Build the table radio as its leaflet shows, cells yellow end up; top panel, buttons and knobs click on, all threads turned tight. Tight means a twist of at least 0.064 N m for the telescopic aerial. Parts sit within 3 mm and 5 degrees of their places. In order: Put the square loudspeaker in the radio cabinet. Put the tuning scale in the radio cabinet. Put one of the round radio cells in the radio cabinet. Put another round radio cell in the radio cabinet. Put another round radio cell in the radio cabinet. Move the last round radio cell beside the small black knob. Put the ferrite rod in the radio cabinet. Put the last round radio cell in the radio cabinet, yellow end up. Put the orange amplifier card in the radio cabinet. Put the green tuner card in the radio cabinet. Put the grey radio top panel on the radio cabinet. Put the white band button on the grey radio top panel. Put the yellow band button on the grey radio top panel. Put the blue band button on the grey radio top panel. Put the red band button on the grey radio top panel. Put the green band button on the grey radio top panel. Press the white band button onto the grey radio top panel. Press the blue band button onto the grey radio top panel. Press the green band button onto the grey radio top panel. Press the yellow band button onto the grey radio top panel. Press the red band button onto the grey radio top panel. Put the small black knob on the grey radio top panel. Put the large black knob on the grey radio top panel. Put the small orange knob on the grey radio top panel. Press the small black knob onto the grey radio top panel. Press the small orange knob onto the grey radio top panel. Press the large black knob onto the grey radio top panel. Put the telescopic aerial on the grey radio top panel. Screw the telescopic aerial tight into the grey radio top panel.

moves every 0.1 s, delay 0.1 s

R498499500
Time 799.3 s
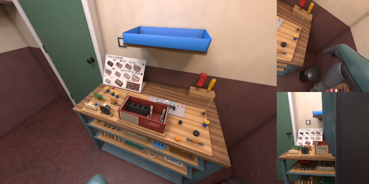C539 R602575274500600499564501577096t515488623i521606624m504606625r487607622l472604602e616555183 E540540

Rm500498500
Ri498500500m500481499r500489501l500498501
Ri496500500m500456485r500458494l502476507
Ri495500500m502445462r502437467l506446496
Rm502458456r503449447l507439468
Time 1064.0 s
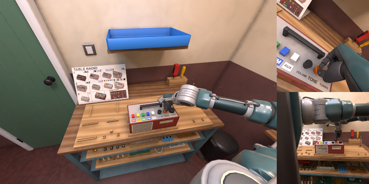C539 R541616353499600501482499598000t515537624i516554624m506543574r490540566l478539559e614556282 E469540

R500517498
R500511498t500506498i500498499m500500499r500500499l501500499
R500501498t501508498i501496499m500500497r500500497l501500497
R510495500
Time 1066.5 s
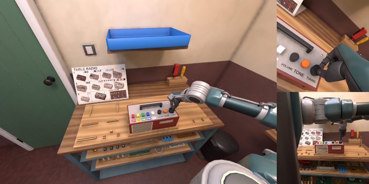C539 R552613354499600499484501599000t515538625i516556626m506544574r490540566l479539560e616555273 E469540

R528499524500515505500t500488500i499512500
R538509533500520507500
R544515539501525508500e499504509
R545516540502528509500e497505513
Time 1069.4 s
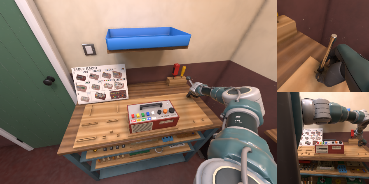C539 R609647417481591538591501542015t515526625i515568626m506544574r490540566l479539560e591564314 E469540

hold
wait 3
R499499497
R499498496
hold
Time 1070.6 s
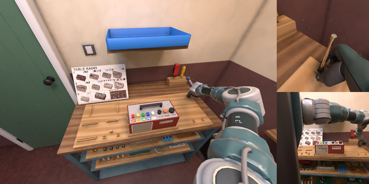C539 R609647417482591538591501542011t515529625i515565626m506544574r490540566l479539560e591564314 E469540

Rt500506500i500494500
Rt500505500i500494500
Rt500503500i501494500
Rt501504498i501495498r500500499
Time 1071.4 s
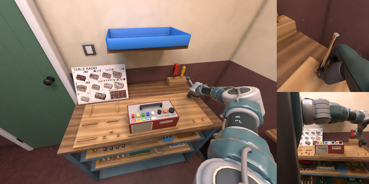C539 R609647417482591538591501542003t515534624i515560626m506544572r491540564l479539558e591564314 E469540

R498487497500498500500m500500497r500500497l501501497
R497475496500495500500i503485495m500500497r500500497
R490463489500487500500m500500497r500500497l500500498
R479458481500478500500t502514496i502486495m500500497r499500497l500500498
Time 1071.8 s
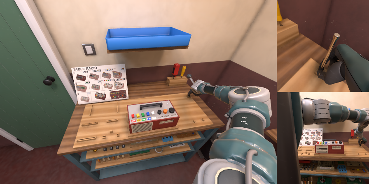C540 R607638415479591536587501550002t515534624i517560626m507544568r491540560l479540554e597560308 E469540

R471460475501471500500
R467466474501468500500m500500497r500501498l500501498
R466471475500467500500
R467474476500467500500
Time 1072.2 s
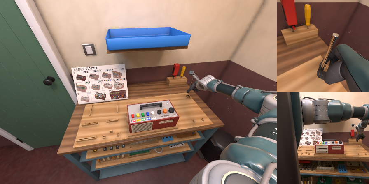C539 R595624406466591524558500581002t515534624i516560625m507544565r490541558l479541552e607557294 E469540

R468475477500466500500m500501498r499501499l500501499
R469476477500466500500
R469476478500466501500
R469475478500467501500r500502499
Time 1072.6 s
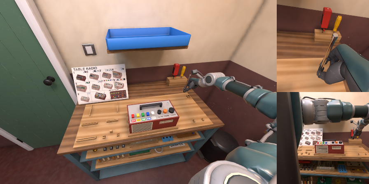C539 R582614396459591506515500599003t515534624i516560625m507545563r490541557l478542551e611557288 E469540

R469476479500467501500
R468476479500467500500
R468476479500467500500
R467476478499467500500
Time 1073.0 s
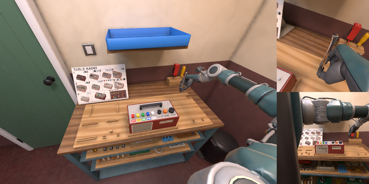C539 R570605387461591487469500595003t515534624i516560625m507545563r490543556l478542551e610557289 E469540

R467476477499466501500
R464478476499466501500
R462489474500467500500
R461503473500468500500
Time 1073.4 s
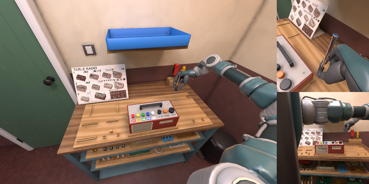C539 R556597377471591470429500570003t515534624i516560625m507545563r490543556l478542551e606556296 E469540

R470524479499470500500
R482539487499473500500
R492539494500481500500
R497529497500488500500
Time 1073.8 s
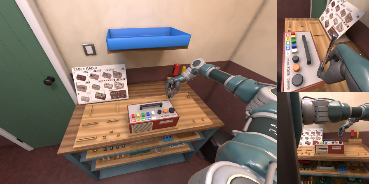C539 R548610370484591461408501539003t515534624i516560625m507545563r490543556l478542551e601557304 E469540

R499516498
R499508498
R500502498501500500500
R500500498
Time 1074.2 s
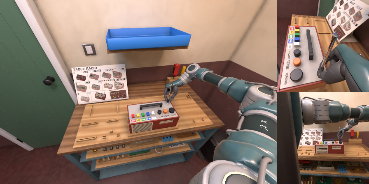C539 R548615370486591460406501534003t515534624i516560625m507545563r490543556l478542551e599557306 E469540

hold
Re497496504
hold
hold
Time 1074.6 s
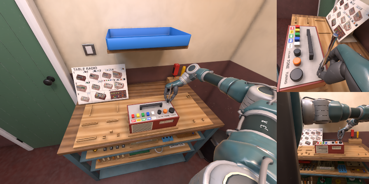C539 R548615370486591460406500534003t515534624i516560625m507545563r490543556l478542551e599557306 E469540

R500499498499500499500
R501499498498499498500e496497506
R501500498e496497506
R500502498
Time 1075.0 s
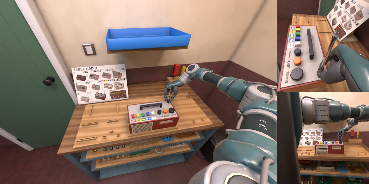C539 R549615370488590459406503533003t515534624i516560625m507545563r490543556l478542551e598557307 E469540

R500503498
R500503498
R499503499t503514495
R499503499
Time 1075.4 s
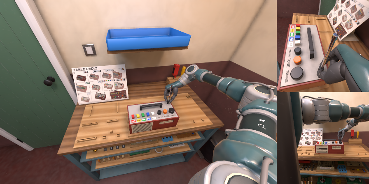C539 R549617370488590459406503533003t515534624i516560625m507545563r490543556l478542551e598557307 E469540

hold
hold
hold
R500499498500502500500t503521492i504479491
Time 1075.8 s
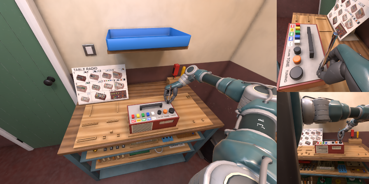C539 R549618370488590459406503533003t516534624i516560625m507545563r490543556l478542551e598557307 E469540

R500499498500506500500t503526489i505474488
R501499497500515500500t503527489i505473488
R501499497500525500500
R502500496500538500500e526504461
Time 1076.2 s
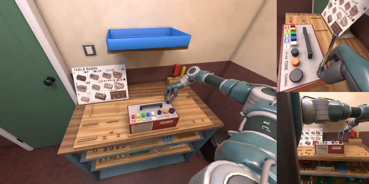C540 R549618370480590462414503552002t515535624i516559625m507545563r490543556l478542551e603557301 E469540

R503499496500548500500e528505452
R502499495500546501500e523501456
R501499496500539501500
R501499496500535500500
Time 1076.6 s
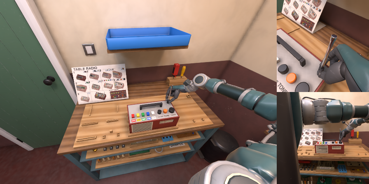C539 R549618370461590480460503592002t514535624i516559625m507545563r490543556l478542551e612557285 E469540

R500499496500532500500
R500499496500528500500e502480490
R499499496500526500500e502482494
R499499496500526500500
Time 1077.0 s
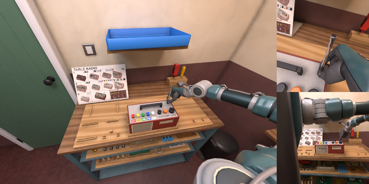C539 R549618370457590498501503600002t514535624i516559626m507545563r490543556l478542551e614551279 E469540

R499499496500529501500
R499499496500533501500t506526489i505473487
R498499495499536500500
R498499495499540500500
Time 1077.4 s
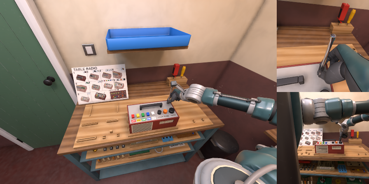C539 R549618369460590517544503590002t514536624i517560626m507545563r490543556l478542551e614552281 E469540

R496499496500547500500
R496499496500553500500
R495499496500556500500
R495499497499553500500
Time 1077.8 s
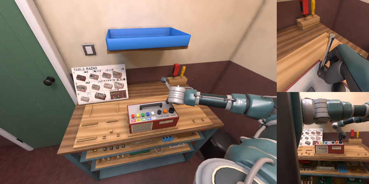C539 R549618369480589540592503540002t514536624i517559626m507545563r490543556l478542551e604557299 E469540

R496499497499545500500
R496498497499532500500
R497498497499516499500
Rt507526489
